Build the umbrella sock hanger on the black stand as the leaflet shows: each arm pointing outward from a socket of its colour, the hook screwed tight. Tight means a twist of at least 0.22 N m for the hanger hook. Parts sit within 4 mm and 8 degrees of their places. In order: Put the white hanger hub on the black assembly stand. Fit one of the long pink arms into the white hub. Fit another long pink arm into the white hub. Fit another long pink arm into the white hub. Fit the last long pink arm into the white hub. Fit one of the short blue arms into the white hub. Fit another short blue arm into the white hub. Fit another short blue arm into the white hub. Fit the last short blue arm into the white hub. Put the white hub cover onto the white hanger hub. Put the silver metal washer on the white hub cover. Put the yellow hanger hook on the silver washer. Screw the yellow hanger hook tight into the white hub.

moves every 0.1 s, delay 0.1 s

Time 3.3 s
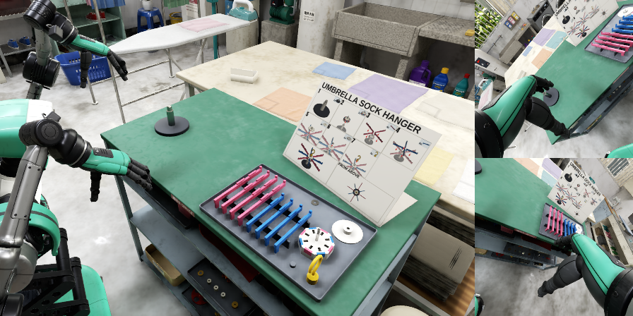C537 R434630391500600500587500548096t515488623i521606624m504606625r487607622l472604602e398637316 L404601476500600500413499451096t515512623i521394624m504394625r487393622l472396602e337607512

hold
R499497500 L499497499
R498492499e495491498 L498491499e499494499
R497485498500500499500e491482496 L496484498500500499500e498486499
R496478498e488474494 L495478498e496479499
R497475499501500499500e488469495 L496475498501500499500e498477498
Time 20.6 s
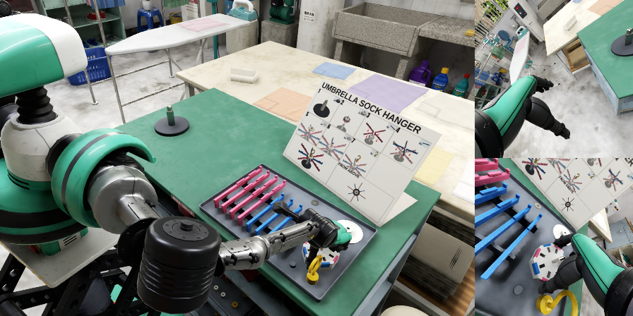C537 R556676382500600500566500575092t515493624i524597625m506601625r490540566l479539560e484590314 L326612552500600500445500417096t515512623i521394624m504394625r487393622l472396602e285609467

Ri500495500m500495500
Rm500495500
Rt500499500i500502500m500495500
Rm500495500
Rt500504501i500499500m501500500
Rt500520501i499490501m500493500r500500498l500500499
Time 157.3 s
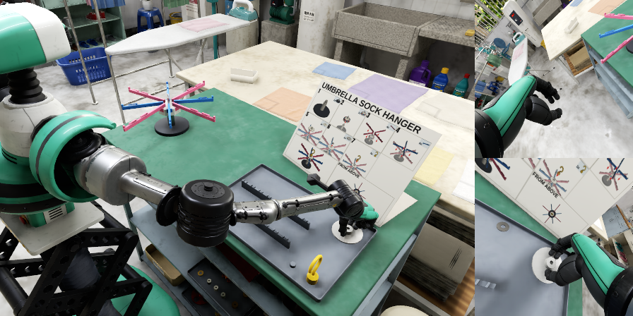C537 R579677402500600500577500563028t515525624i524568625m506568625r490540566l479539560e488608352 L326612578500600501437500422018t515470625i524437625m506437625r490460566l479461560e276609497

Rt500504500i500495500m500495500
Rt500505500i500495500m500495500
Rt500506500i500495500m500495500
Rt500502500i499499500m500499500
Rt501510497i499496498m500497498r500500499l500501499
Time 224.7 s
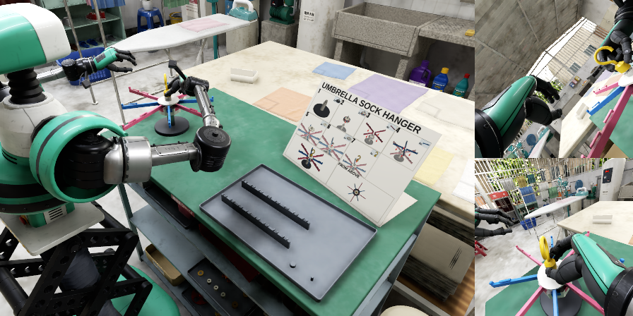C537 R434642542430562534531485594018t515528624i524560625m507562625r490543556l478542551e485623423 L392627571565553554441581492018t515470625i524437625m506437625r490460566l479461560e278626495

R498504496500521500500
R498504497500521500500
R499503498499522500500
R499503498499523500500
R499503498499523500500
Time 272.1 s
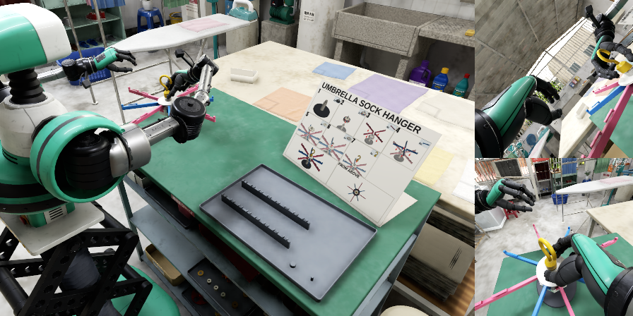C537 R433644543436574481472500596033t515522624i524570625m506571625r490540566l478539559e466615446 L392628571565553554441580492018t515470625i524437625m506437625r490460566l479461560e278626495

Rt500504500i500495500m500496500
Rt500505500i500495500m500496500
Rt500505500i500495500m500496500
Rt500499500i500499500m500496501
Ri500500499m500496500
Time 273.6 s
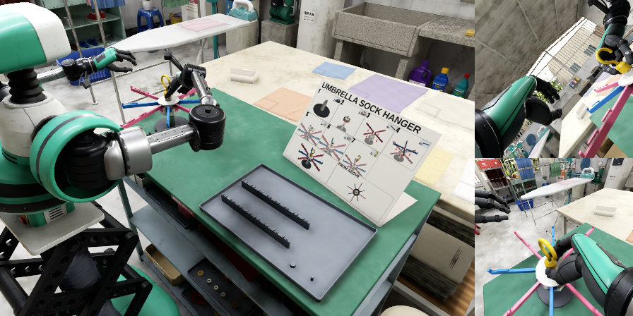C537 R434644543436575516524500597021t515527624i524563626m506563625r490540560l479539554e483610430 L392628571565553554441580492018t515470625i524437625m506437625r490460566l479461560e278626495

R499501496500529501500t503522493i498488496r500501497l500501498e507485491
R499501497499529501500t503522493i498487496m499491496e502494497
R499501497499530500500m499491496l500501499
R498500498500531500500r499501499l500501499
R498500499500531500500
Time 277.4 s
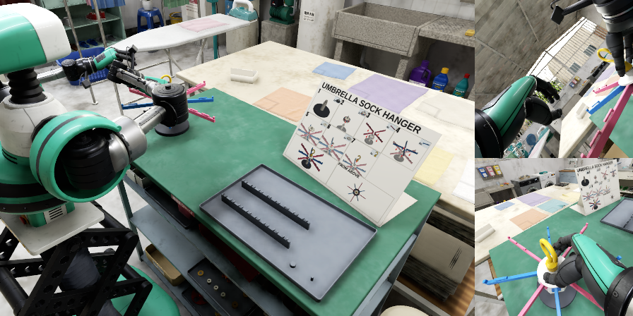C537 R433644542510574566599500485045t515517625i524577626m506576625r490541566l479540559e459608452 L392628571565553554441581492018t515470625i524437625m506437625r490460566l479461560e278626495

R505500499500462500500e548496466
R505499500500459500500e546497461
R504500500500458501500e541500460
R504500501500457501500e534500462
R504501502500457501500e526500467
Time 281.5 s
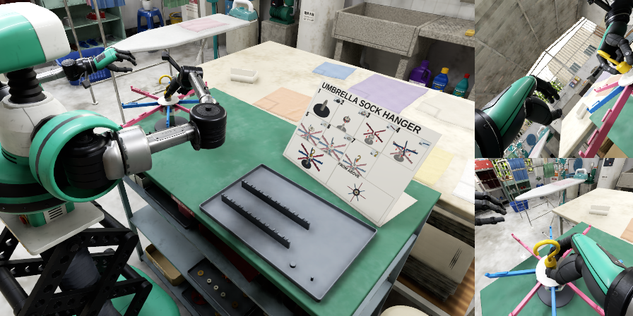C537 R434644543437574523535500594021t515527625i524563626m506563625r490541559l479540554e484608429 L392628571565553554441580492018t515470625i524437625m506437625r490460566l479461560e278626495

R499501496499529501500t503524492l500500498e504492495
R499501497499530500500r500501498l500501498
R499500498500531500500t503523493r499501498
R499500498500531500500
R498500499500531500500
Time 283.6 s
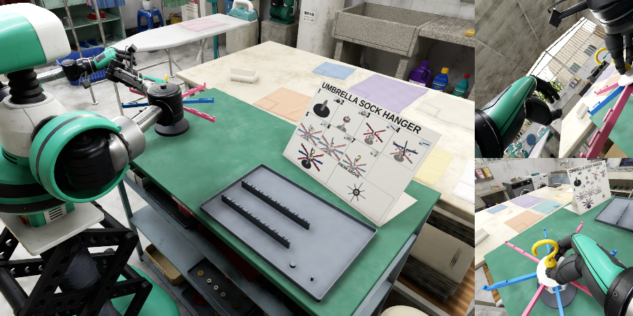C537 R433643542522574564595500468023t514525625i524563626m507563624r490542556l478542551e451608455 L392628571565553554441581492018t515470625i524437625m506437625r490460566l479461560e278626495

Rt500499500m500501500r500499500l500499501
R501501500t500499500i500502500m500502500
Rt500499500i500503500m500503500
Rt500497500i500504500m500504500
Rt501492499i500510499m500510500r500499502l500500502
Rt502490499i500511500m500511501r500499506l500500503
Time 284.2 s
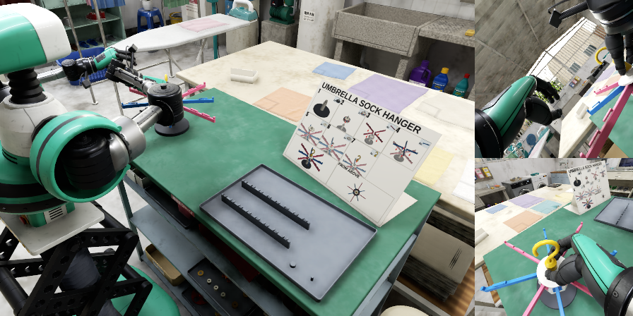C537 R433644542522574563595500468033t514521625i524568626m507568624r490541557l478541552e451608455 L392628571565553554441580492018t515470625i524437625m506437625r490460566l479461560e278626495

Rt502494500r500499505l501499503
Rt501499500i500504500l502497504
Rt500502500r500500502l501498504
Rr500500502
Rr500500502
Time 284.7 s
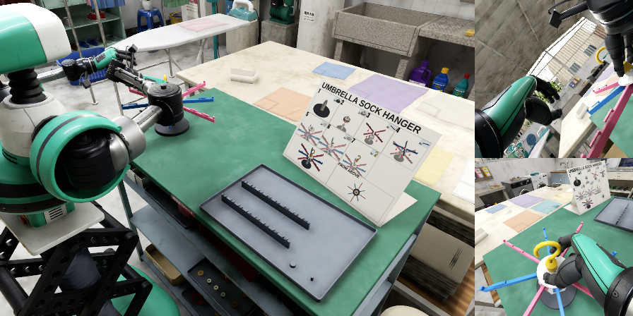C537 R433644542522574563595500468045t515517624i524577626m507576625r490540563l479539558e451608455 L392628571565553554441580492018t515470625i524437625m506437625r490460566l479461560e278626495

Rr500500502l500500502
R500500500500496500500r500500502
R501500500500490500500r500500502
R504499499500481500500
R505499499500471500500e541495476
R506499499501464500500e548494468
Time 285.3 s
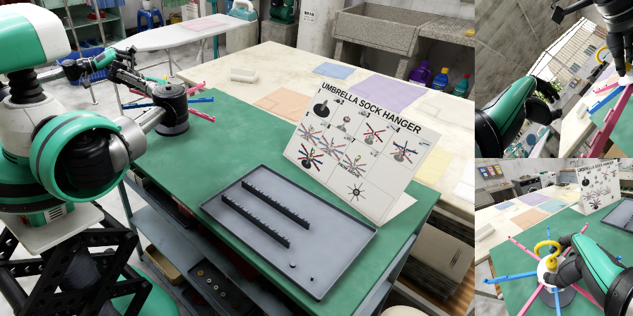C537 R433644542510574566599500486045t515517624i524577626m507576625r490540566l478539560e461608450 L392628571565553554441581492018t515470625i524437625m506437625r490460566l479461560e278626495

R505499500501460500500e547496463
R504500500500458501500e543500461
R504499501500458501500e537501460
R504500502500457500500e529501465
R504500503500457500500e521498472
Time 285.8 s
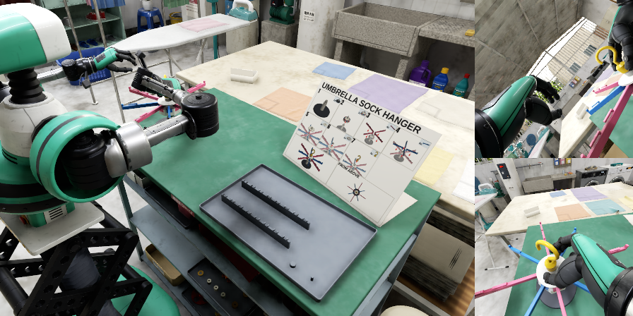C537 R434644542465575557585500553045t515517624i524577626m507577625r490540566l478539560e481607432 L392628571565553554441580492018t515470625i524437625m506437625r490460566l479461560e278626495

R504500503500461501500e513496481
R503498503501467501500
R502497504501470501500
R502498504501471500500
R502498505501471500500
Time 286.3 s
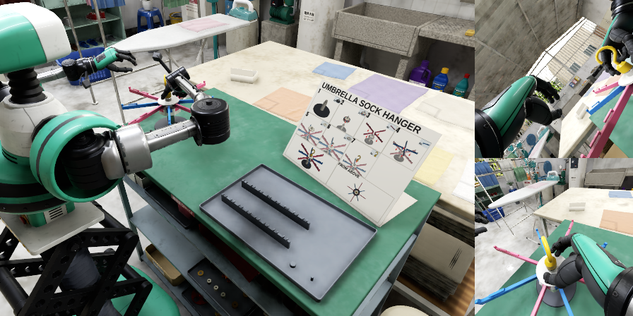C537 R434644543438575525539501592045t515517624i524577626m507577625r490540566l478539560e484607428 L392628571565553554441580492018t515470625i524437625m506437625r490460566l479461560e278626495

R501499504501471500500
R500500504500468501500
R499500504500466500500
R498500503501471500500
R498499502502480500500
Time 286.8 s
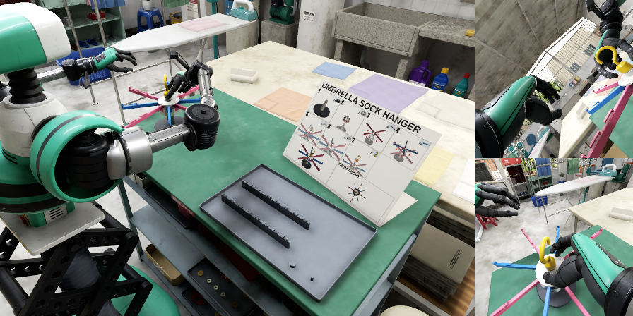C537 R434644543434574489485501599045t515517624i524577626m507577625r490540566l478539560e471616442 L392628571565553554441580492018t515470625i524437625m506437625r490460566l479461560e278626495

R499500500501490500500
R500499499500496500500
hold
hold
hold
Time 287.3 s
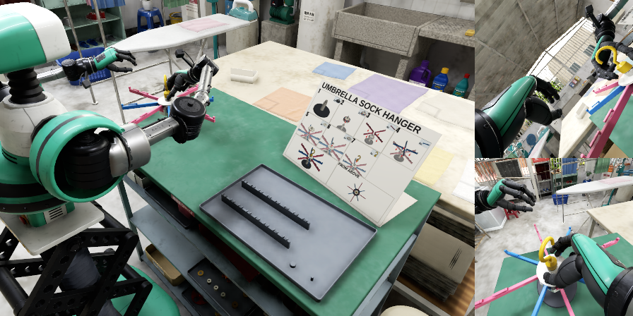C537 R433644543436574481472500596045t515517624i524577626m507577625r490540566l478539560e466615446 L392628571565553554441580492018t515470625i524437625m506437625r490460566l479461560e278626495

Rt500502500i500497500m500498500
R500500500t500505500i500495500m500495500
Ri500494500
Rt500504500i500494500m500495500
Rt500504500i500494500m500495500
Ri500494500m500495500
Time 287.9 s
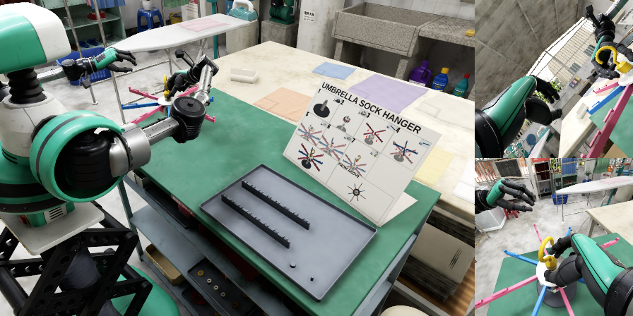C537 R433644543436574481472500596033t515522624i524569626m507570625r490540566l478539560e466615446 L392628571565553554441580492018t515470625i524437625m506437625r490460566l479461560e278626495

Rt500504500i500494500m500495500
Rt500504500i500494500m500495500
Rt500504500i500499500m500495500
Rt500499500m500495500
Rt500504499i499496499m500498499
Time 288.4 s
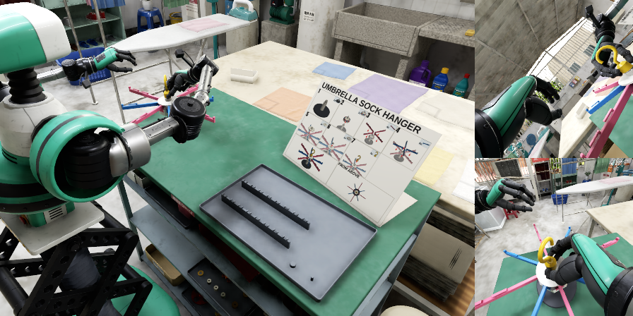C537 R433644543436574481472500596024t515525624i524564626m507564626r490540566l478539560e466615446 L392628571565553554441580492018t515470625i524437625m506437625r490460566l479461560e278626495

Rt501512497i499491498m499495497r500500498l501501498
Rt501517496i498490497m499494497r500500497
Rl501501497
Ri498491497m500493497r500500497l501500497
Ri499490497r500500497
Rt502516496l500500498
R501500500500504500500r500500497l500500498
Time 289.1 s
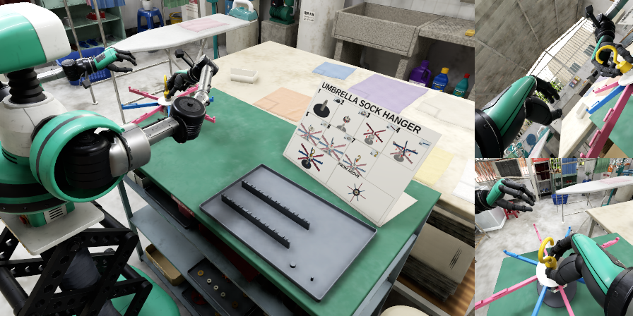C537 R433644543436574481472500596021t515527624i524563626m506563625r490540561l479539556e466615446 L392628571565553554441580492018t515470625i524437625m506437625r490460566l479461560e278626495

R501500499500509500500t502517495l500500498
R501499497500515500500r500501497l500501498
R501499497500521500500i498489497m499492497l500501498
R501500496500526500500t502518495r500501498l500501498
R501500496500529500500t502519494i498488496m499491497r500501498e528483469
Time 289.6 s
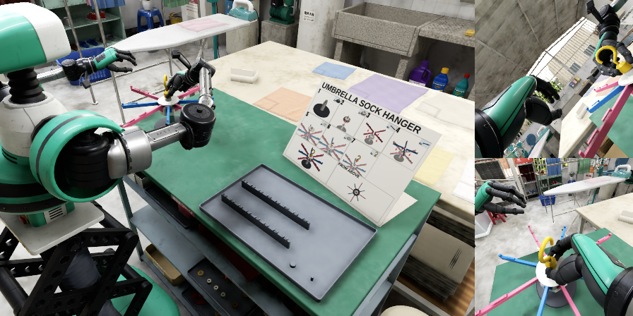C537 R434644543433575497496500600021t515527624i524563626m506563625r490541558l479540552e478616435 L392628571565553554441580492018t515470625i524437625m506437625r490460566l479461560e278626495

R500500496500530500500t502521494i498487496l500501499e522474475
R500501496500530501500r499501499e515474481
R499501496499530501500r499502499e508485489
R499501496499530501500i497487496
R499501497499530500500
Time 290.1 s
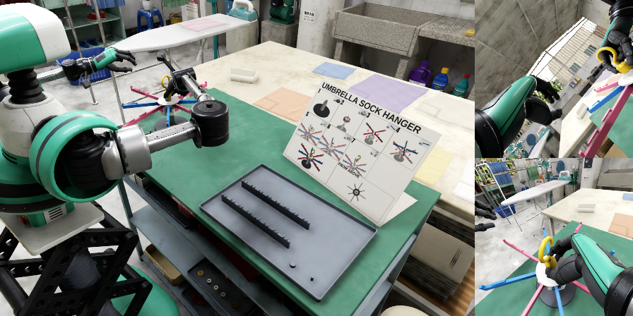C537 R434644542441574530546500589021t515528624i525563626m506563625r490543556l478542551e485607427 L392628571565553554441581492018t515470625i524437625m506437625r490460566l479461560e278626495

R499501498500530500500
R498501498500531500500
R498501498500531500500
R498501499499531500500e482499523
R498500500499531500500
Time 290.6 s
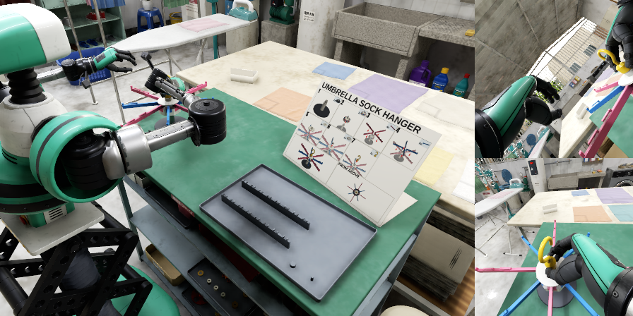C537 R433644542463574557584500555020t515527624i525563626m506562625r490543556l478542551e480608434 L392628571565553554441580492018t515470625i524437625m506437625r490460566l479461560e278626495

R498500500499531500500
R498501500499531500500
R498501500499531500500e466500530
R498501501499531500500
R498501501499530500500
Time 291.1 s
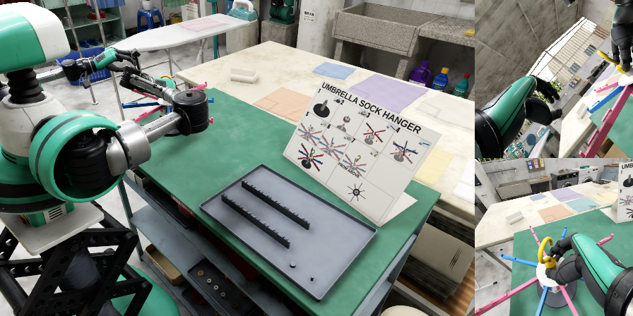C537 R433644542496574567600500506020t514527624i524562626m506562625r490543556l478542551e465608448 L392628571565553554441580492018t515470625i524437625m506437625r490460566l479461560e278626495

R498501501499527500500
R499501501499522500500
R500501501499516500500t505522493
R501501501499509500500
hold
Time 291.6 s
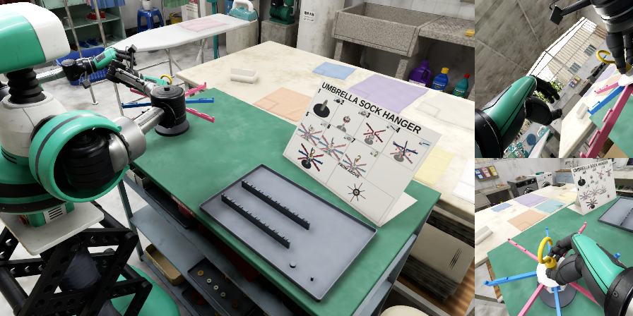C537 R433644542521574564595500469020t514527624i524562626m505562625r490543556l478542551e451609455 L392628571565553554441580492018t515470625i524437625m506437625r490460566l479461560e278626495

hold
R501501500
hold
Rt504520494i498489496m500494498
Rt502509498i499495498m500497499
Rt500499500i500501500m500501500
Rt500499500
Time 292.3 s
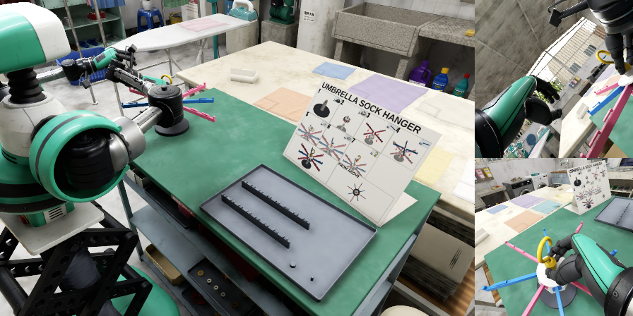C537 R433644542522574564595500468022t514526624i524563626m505562625r490543556l478542551e451609455 L392628571565553554441580492018t515470625i524437625m506437625r490460566l479461560e278626495

Rt500499500i500502500m500502500
Rt500499500i500502500m500502500
Rt500497500i500504500m500504500
Rt501491500i500511500m500510501r500498504l501498502
Rt501489499i499512499m500512500r500499504l501498505
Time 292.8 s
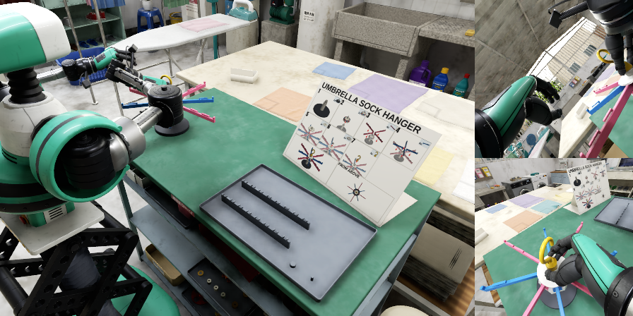C537 R433644542522574563595500468032t514521624i524568626m506568625r490543556l478541551e451610455 L392628571565553554441580492018t515470625i524437625m506437625r490460566l479461560e278626495

Rt501493500i499509499m501509500r500498507l500499504
Rt500499500r500500504l500499503
Rt500503500i500501500l500500502
Rt500503500r500500502
Rr500500502l501500502
Rr500500502
R501500500500496500500r500500502l500500502e507496497
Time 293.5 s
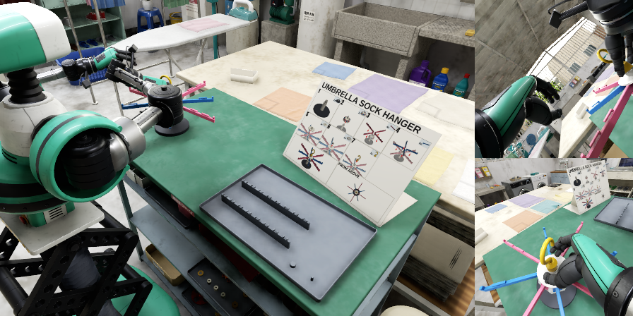C537 R433644542522574563595500468045t515517624i524577625m506577625r490541564l479539558e451610455 L392628571565553554441580492018t515470625i524437625m506437625r490460566l479461560e278626495

R502500500500490500500l500500502e516495493
R504499499500481500500r500499501
R504499499500471500500
R505499499500464500500e547496468
R505500500500460500500e547496463
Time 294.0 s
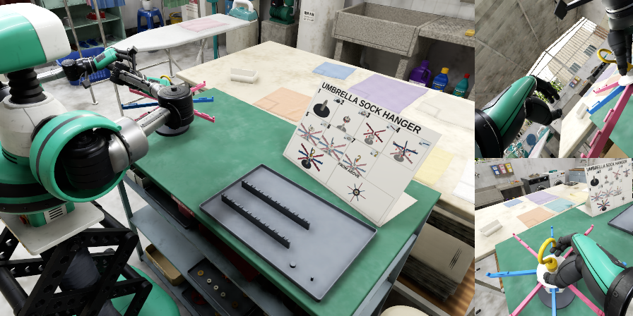C537 R433644542501574567600500498045t515517624i524577625m506577625r490540566l478539560e466608447 L392628571565553554441581492018t515470625i524437625m506437625r490460566l479461560e278626495

R505499500501458501500e544498460
R504500501500458501500e538501460
R504500502500458500500e529500465
R503500503500457500500e521498471
R503499503501461501500
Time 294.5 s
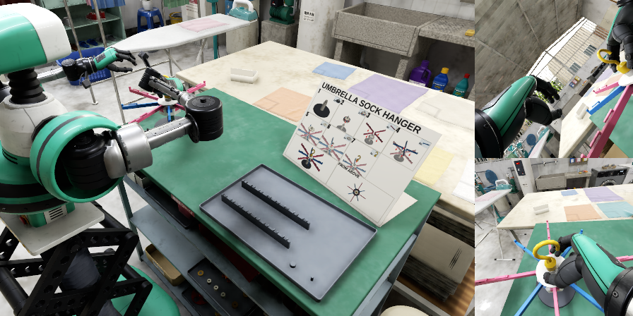C537 R434645542457575550576500565045t515517624i524577625m506577625r490540566l478539560e483607430 L392628571565553554441580492018t515470625i524437625m506437625r490460566l479461560e278626495

R503498503501466501500
R503499504501470501500
R503498505501471500500
R502498505501471500500
R500499504500471501500
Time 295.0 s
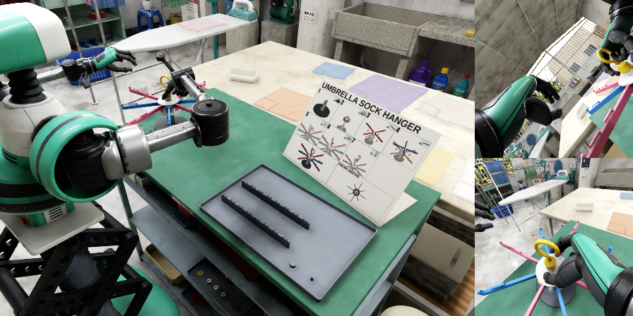C537 R434644543437575519529500596045t515517624i524577625m506577625r490540566l478539560e483610430 L392628571565553554441580492018t515470625i524437625m506437625r490460566l479461560e278626495

R500500504500469501500
R499499504501467500500
R498500503501471500500
R498500502501479500500
R499500500501489500500
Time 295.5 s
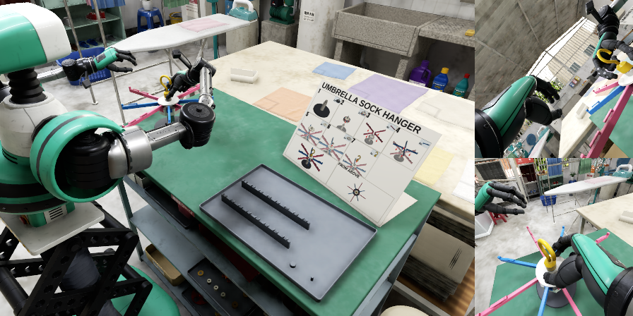C537 R433644543434574485478500598045t515517624i524577625m506577625r490540566l478539560e468616445 L392628571565553554441580492018t515470625i524437625m506437625r490460566l479461560e278626495

hold
hold
hold
hold
hold
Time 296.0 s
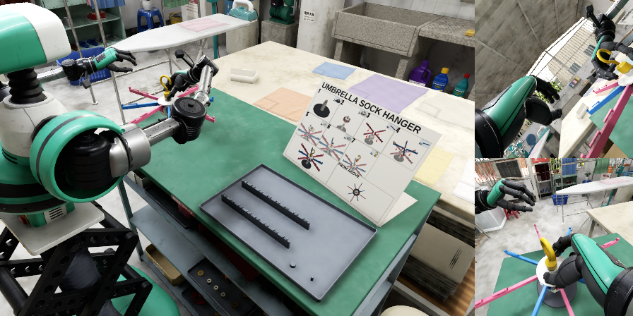C537 R433644543435574482472500596045t515517624i524577625m506577625r490540566l478539560e466615446 L392628571565553554441580492018t515470625i524437625m506437625r490460566l479461560e278626495

Rt500505500i500495500m500495500
hold
Ri500495500m500495500
Rt500504500i500496500m500495500
Ri500496500m500495500
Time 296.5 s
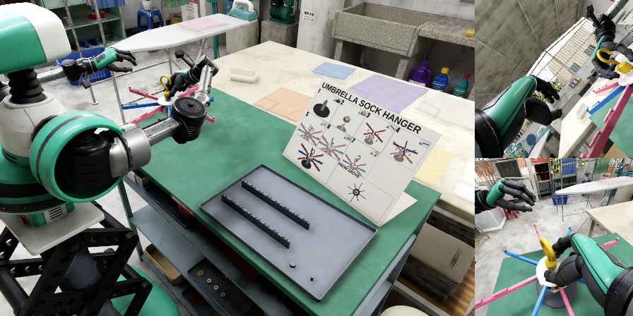C537 R433644543436574482472500596035t515521624i524572625m506571625r490540566l478539560e466615446 L392628571565553554441580492018t515470625i524437625m506437625r490460566l479461560e278626495

Rt500504500i500496500m500495500
Rt500504500i500496500m500495500
Rt500504500i500496500m500495500
Rt500504500i500496500m500495500
Rt500499500i500496500m499500500
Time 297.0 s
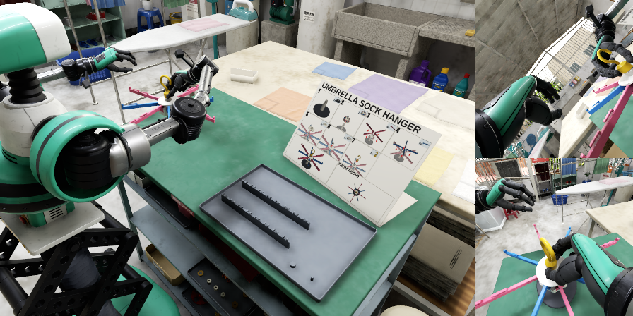C537 R433644543435574482472500596024t515526625i524566625m507564626r490540566l478539560e466615446 L392628571565553554441580492018t515470625i524437625m506437625r490460566l479461560e278626495

Rt500503499i500499500m500498499
Rt501511498i499496499m500494498r500500499l501500498
R500500499500502500500t501520494i499493497m500491496r500500497
R501500499500506500500t502522494i499490497m499489496l501500497
R501500498499511500500t502522493i499490497m499489496r500500497
R501500498499518500500r500500497l501500497
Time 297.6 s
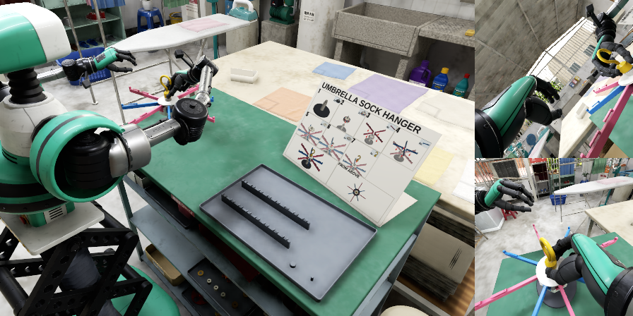C537 R433644543435574485477500597021t515528624i524564625m506563625r490540563l479539557e470616443 L392628571565553554441580492018t515470625i524437625m506437625r490460566l479461560e278626495

R501500497500524500500
R501500496500528500500r500500497l500500498e530489468
R501500496500530500500r500501497l500500498
R500500496499530500500
R499501496499529501500i498490497r500501497l500501498e511480486
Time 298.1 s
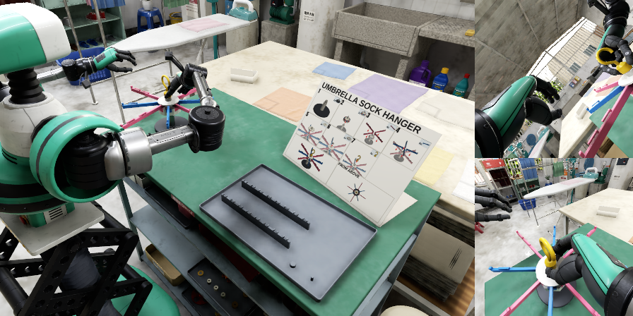C537 R434644543435575515522500598021t515528624i524564625m506563625r490540559l479539554e483609429 L392628571565553554441581492018t515470625i524437625m506437625r490460566l479461560e278626495

R499501497499529501500e505490493
R499501497500530500500
R499501497500531500500r500501499l500501499
R499501498500531500500
R499501499499531501500
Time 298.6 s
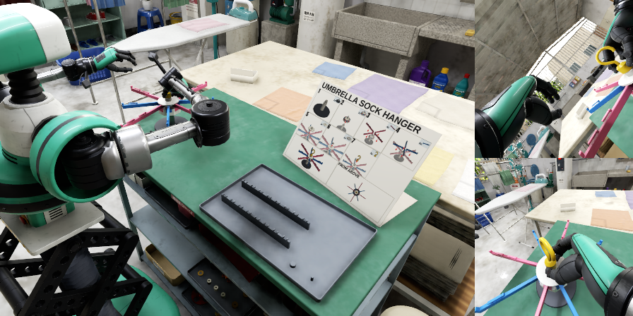C537 R434644542450574545567500574021t515528624i524564625m506563625r490541557l478541552e484608429 L392628571565553554441581492018t515470625i524437625m506437625r490460566l479461560e278626495

R499500499499531500500r499501499l500501499e484501522
R498500499499531500500
R498501500500531500500
R499501500500531500500e472499529
R498501500499531500500
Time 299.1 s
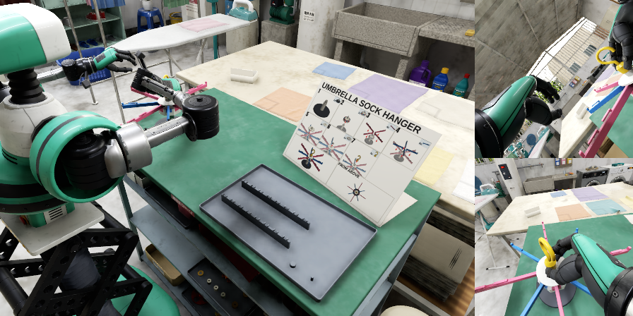C537 R433644542479574564595500531021t515528624i524564625m506562625r490542556l478542551e474608441 L392627571565553554441581492018t515470625i524437625m506437625r490460566l479461560e278626495

R498500501499531500500
R498501501499531500500
R498501502499529500500e461501525
R499501501499525500500
R499501501499518500500
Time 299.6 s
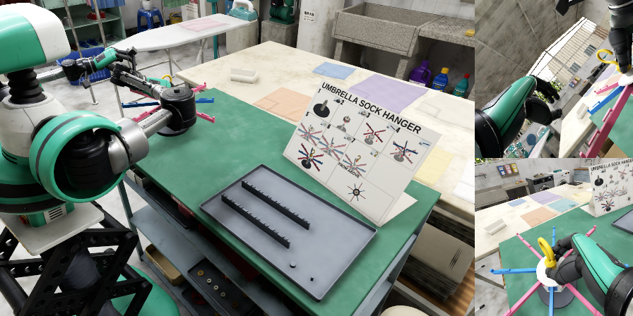C537 R433644542513574567598500481021t515527624i523564625m506562625r489542556l478542551e456609453 L392628571565553554441580492018t515470625i524437625m506437625r490460566l479461560e278626495

R500501501499512500500
hold
hold
R502501500499501501500
hold
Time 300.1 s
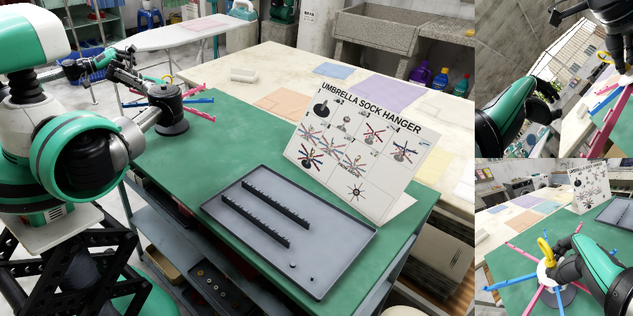C537 R433644542522574564595500468021t515528624i523564625m506562625r489542556l478542551e451609455 L392628571565553554441580492018t515470625i524437625m506437625r490460566l479461560e278626495

hold
R501501500t502514496i499494498m500494497
Rt500503499i500498499m500498499
Rt500499500i500501500m500501500
Rt500499500i500502500m500502500
